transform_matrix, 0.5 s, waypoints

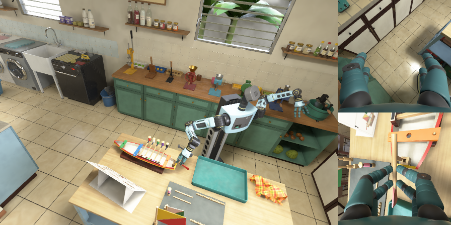R 213 -652 158, 12 -55 -82, -76 49 -44, 5, tips 18 -10 131, 19 11 131, -19 11 130, -19 -10 131. L 230 614 395, 62 10 -78, 8 -99 -7, 112, tips 19 66 131, 19 -66 131, -19 -66 131, -19 66 131. Base. Camera 947 -1137 1358, -71 33 -62, 37 93 8
right matrix: -0.642 -0.758 0.117 0.213 -0.675 0.486 -0.555 -0.652 0.364 -0.435 -0.824 0.158; gripper: 0.005; thumb: 0.018 -0.010 0.131; index: 0.019 0.011 0.131; middle: -0.019 0.011 0.130; ring: -0.019 -0.010 0.131
left matrix: 0.782 0.075 0.619 0.230 0.013 -0.994 0.105 0.614 0.623 -0.074 -0.779 0.395; gripper: 0.112; thumb: 0.019 0.066 0.131; index: 0.019 -0.066 0.131; middle: -0.019 -0.066 0.131; ring: -0.019 0.066 0.131
base: 0.000 0.000 0.000

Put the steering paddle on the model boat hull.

right matrix: -0.635 -0.764 0.116 0.211 -0.682 0.483 -0.549 -0.649 0.363 -0.428 -0.828 0.148; gripper: 0.000; thumb: 0.018 -0.001 0.127; index: 0.020 -0.004 0.124; middle: -0.018 -0.004 0.124; ring: -0.018 0.005 0.124
left matrix: 0.783 0.075 0.618 0.231 0.013 -0.994 0.104 0.613 0.622 -0.073 -0.779 0.395
